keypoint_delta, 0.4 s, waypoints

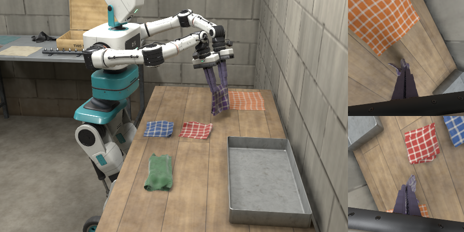R 194 707 1897, 29 95 -11, -76 30 57, 4. L 254 708 1980, 15 94 -29, 76 -30 -57, 2. Base. Camera 876, 0 41 91, 100 0 0

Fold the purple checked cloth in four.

R539506466530487501519495495 L515507481533488500537489487 B500500500
